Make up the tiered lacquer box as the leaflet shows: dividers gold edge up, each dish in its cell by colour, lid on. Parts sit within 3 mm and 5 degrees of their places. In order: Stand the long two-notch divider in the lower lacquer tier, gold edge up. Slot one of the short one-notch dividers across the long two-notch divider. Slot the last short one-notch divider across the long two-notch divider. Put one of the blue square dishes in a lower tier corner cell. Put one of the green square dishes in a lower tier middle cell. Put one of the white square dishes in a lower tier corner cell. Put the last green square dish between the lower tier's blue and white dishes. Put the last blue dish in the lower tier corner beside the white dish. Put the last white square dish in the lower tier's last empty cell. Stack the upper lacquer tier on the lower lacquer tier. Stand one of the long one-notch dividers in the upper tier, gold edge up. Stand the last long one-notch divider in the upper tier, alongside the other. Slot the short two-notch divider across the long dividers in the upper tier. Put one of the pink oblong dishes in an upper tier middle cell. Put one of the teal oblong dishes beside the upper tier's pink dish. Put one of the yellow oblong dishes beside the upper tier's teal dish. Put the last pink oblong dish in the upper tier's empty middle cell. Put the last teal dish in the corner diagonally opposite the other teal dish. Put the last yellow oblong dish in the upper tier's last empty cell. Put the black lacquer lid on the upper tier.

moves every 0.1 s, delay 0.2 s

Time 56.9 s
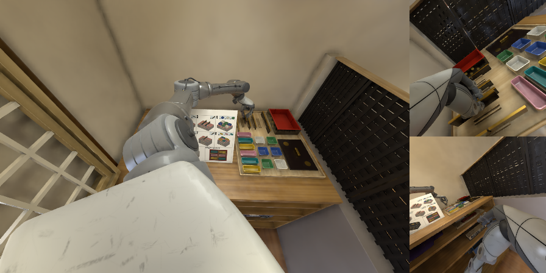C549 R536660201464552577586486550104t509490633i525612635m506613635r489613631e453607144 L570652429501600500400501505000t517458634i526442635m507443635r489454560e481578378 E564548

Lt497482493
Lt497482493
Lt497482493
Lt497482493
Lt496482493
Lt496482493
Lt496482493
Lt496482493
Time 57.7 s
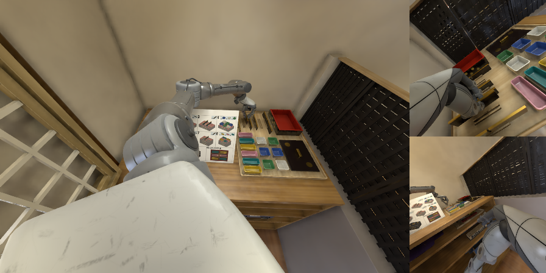C549 R536660201464552577586486550104t509490633i525612635m506613635r489613631e453607144 L571652428501600500400501505000t517458634i526442635m507443635r489454560e482578378 E564548

Lt496482493
Lt496482493
L495496498t496482493
L486491497t496482493
L475488497500500499500t496482493
L463490496t496482493m499508496
L456494495499500499500t496482493
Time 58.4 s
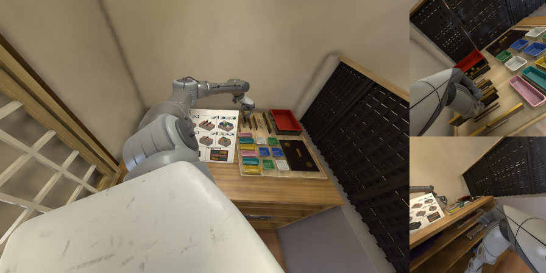C549 R536660201464552577586486550104t509490633i525612635m506613635r489613631e453607144 L565649428501600500400501505000t517458634i526442635m507443635r489454560e474575378 E564548

L451496495499500498500t496482493
L449497495499500498500t496482493
L448498495t496482493e463479494
L449499495499500499500t496482493e465479492
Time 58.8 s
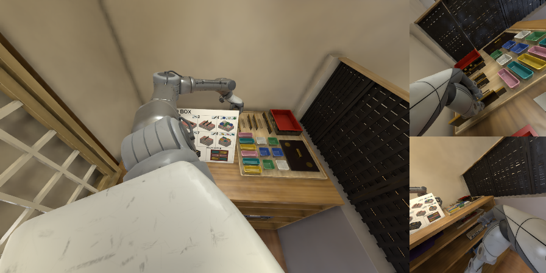C549 R536660201464552577586486550104t509490633i525612635m506613635r489613631e454607144 L545647427504600500400504505000t517458634i526442635m506443635r489454560e456568377 E564548

L452500495499500498500t496482493e470483492
L456501495t496482493
L461501496499500499500t496482493
L468505496t496482493
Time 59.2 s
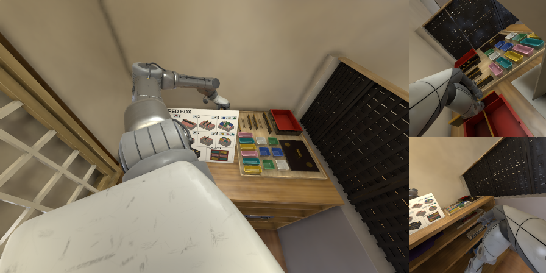C549 R536660201464552577586486550104t509490633i525612635m506613635r489613631e454607144 L525647425506600500400506504000t517458634i526442635m506443635r489454560e442559374 E564548

L479508498t495482493
L489509499t495482493
L495505499t495482493
Lt495482493
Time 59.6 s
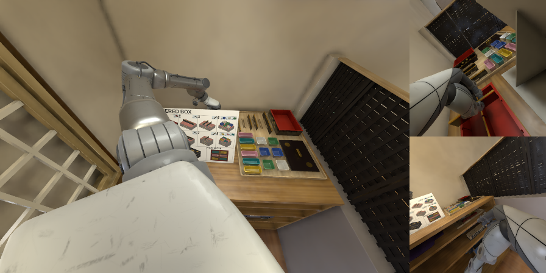C549 R536660201464552577586486550104t509490633i525612635m506613635r489613631e454607144 L515651424507600499400507504000t517458634i526442635m506443635r489454560e437559372 E564548

Lt495482493
Lt495482493
Lt495482493
Lt495482493
L501500499t495482493
L502502499t495482493
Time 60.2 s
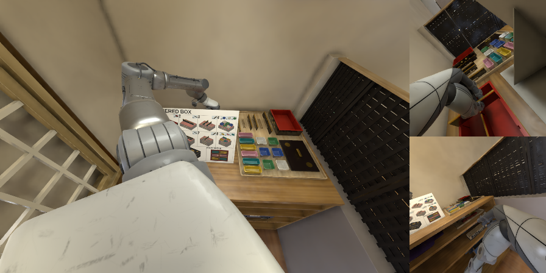C549 R536660201464552577586486550104t509490633i525612635m506613635r489613631e454607144 L514651424506600499400507504000t517458634i526442635m506443635r489454560e437560372 E564548

L502505499t495482493
L501508499t495482493
L500509499t495482493
L500508499t495482493
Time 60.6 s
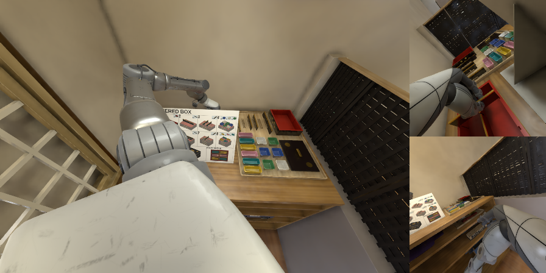C549 R536660201464552577586486550104t509490633i525612635m506613635r489613631e454607144 L515654424507600499400507504000t517458634i526442635m506443635r489454560e438562372 E564548

L500505498500501500500t495482493
Lt494482493
Lt494482493
Lt494482493
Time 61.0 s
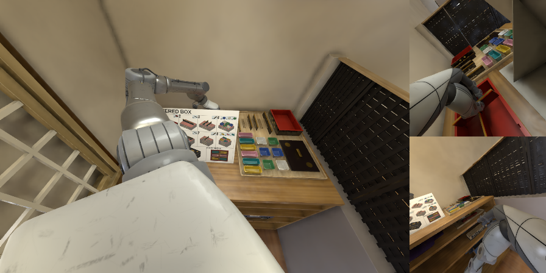C549 R536660200464552577586486550104t509490633i525612635m506613635r489613631e454607144 L515656425507600499400507505000t517458634i526442635m506443635r489454560e438564371 E564548

Lt494482493
L500497497t494482493
L500492497t494482493
L500489497t494482493e499490501
L500487498500500500500t494482493e501488502
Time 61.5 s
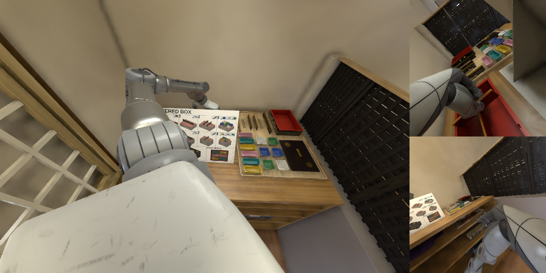C549 R536660200464552577586486550104t509490633i525612635m506613635r489613631e454607144 L515655424507600499400507505000t517458634i526442635m506443635r489454560e438563371 E564548

L500491499t494482493
Lt494482493
L500499499t494482493
Lt494482493
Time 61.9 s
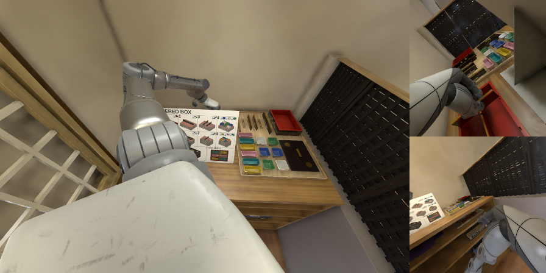C549 R536661201464552577586486550104t509490633i525612635m506613635r489613631e454607144 L515652424507600499400507505000t517458634i526442635m506443635r489454560e438560372 E564548

Lt494482493
Lt494482493
Lt494482493
L499499499t493482493
Lt493482493
Lt493482493i498510496
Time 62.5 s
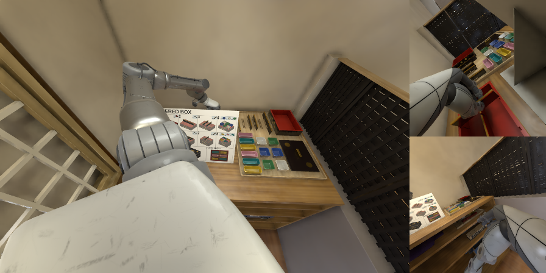C549 R536660201464552577586486550104t509490633i525612635m506613635r489613631e454607144 L515651424507600499400507505000t517458634i526442635m506443635r489454560e438560372 E564548

Lt493482493
Lt493482493
L500499499502500500500t493482493i497510496
L501500499507499500500t493482493
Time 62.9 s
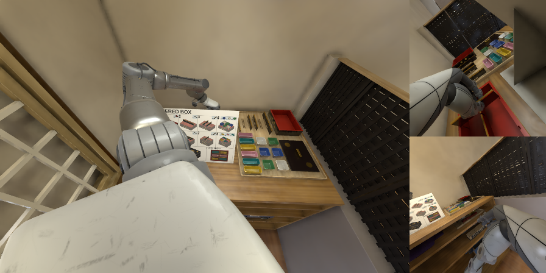C549 R536660200464552577586486550104t509490633i525612635m506613635r489613631e454607144 L514652424507600499400507505000t517458634i526443635m506443635r489454560e438560372 E564548

L501503498508499500500t493482493
L500506498505500500500t493482493
L500508498t493482493
L501509499t493482493
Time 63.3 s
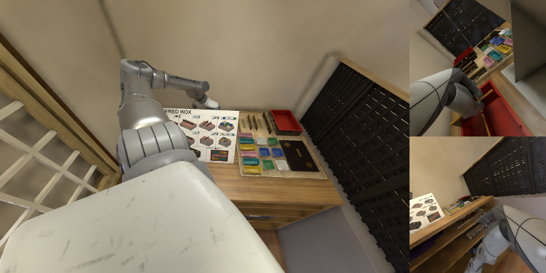C549 R536660201464552577586486550104t509490633i525612635m506613635r489613631e454607144 L515653424506600507400506505000t517458634i525442635m506443635r489454560e437558371 E564548

L501507499t493482493m500508496
L500503499t493482493
Lt493482493
Lt493482493
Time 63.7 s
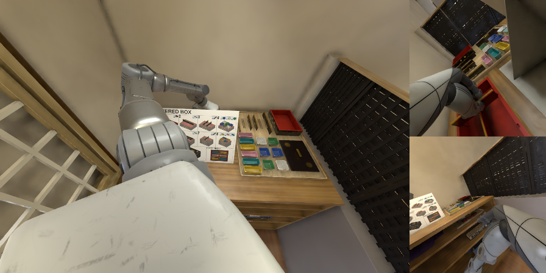C549 R536660200464552577586486550104t509490633i525612635m506613635r489613631e454607144 L515656424507600507400506505000t517458634i525442635m507443635r489454560e437561371 E564548

Lt493482493
Lt493482493
L501501500t493482493
L501503500t493482493
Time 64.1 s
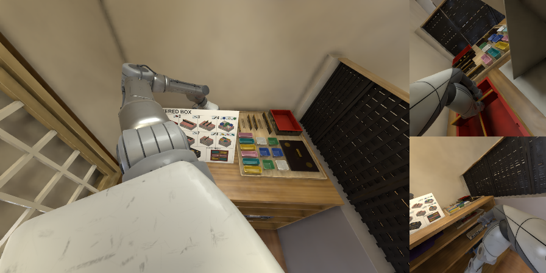C549 R536660201464552577586486550104t509490633i525612635m506613635r489613631e454607144 L515656424507600507400506505000t517458634i525442635m507443635r489454560e437561371 E564548

L500506499t493482493
L500507499t493482493
L501508500t493482493
L501508499t493482493
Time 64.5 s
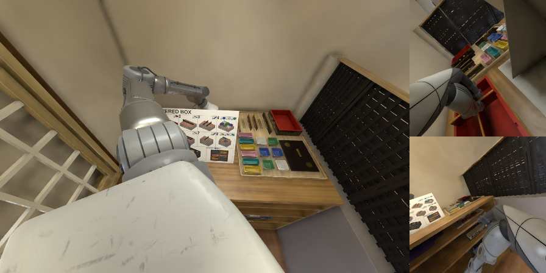C549 R536660201464552577586486550104t509490633i525612635m506613635r489613631e454607144 L515659425507600507400506505000t517458634i525442635m507443635r489454560e437563371 E564548

L500508499t493482493
L500507500t493482493
L500507499t493482493
L500506499t493482493
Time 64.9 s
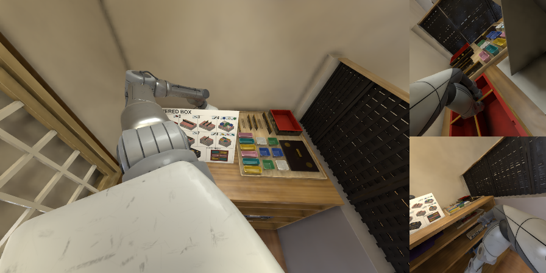C549 R536660201464552577586486550104t509490633i525612635m506613635r489613631e454607144 L515663424507600507400506505000t517458634i525442635m507443635r489454560e438567371 E564548

Lt493482493
Lt493482493
Lt493482493
Lt493482493
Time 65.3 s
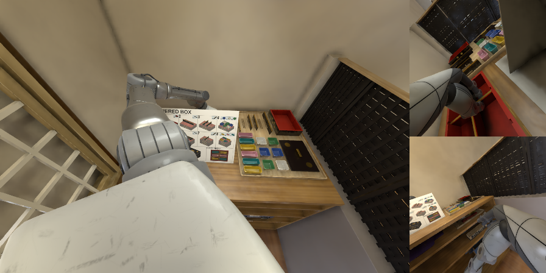C549 R536660200464552577586486550104t509490633i525612635m506613635r489613631e454607144 L515665424507600507400506505000t517458634i525442635m507443635r489454560e438569370 E564548

Lt499507500i499496501m500495500
Lt499506499
Lt499505498i499496500
Lt499505499i500496500m500495500
Lt500502501i501496500m500496500
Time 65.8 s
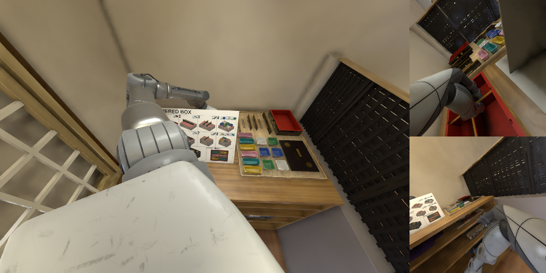C549 R536660201464552577586486550104t509490633i525612635m506613635r489613631e454607144 L515665424507600507400506505005t517461633i524440636m507440635r489454560e438569371 E564548

hold
Lt500499502
hold
hold
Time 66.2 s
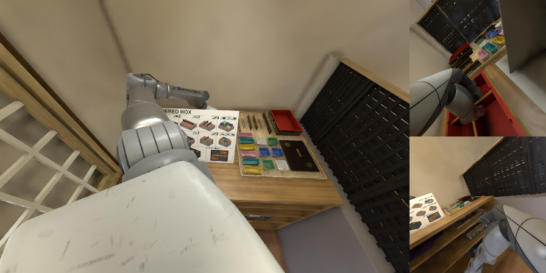C549 R536660201464552577586486550104t509490633i525612635m506613635r489613631e454607144 L515665424507600507400506505014t516465633i525435636m507435635r489454560e438569371 E564548

hold
hold
L500487499
L501474499
L503465499499500501500e500469504
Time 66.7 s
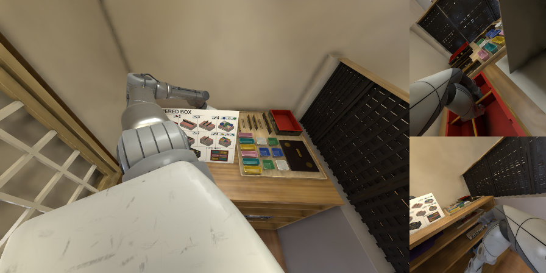C549 R536660200464552577586486550104t509490633i525612635m506613635r489613631e454607144 L515664424507600507400506505013t516464634i525435636m507434635r489454560e437567371 E564548

L508460499
L519458500498500501500
L530462500498500502500
L541473501498500502500
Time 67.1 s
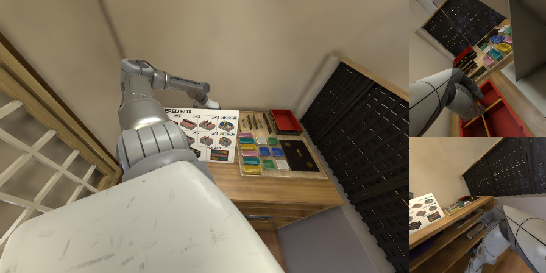C549 R536660201464552577586486550104t509490633i525612635m506613635r489613631e454607144 L517648424506600506400505505013t516464634i525435636m507434635r489454560e439553373 E564548

L547483501498500502500
L550491501498501501500
L551496501498501501500
L548499500498500501500e537523509
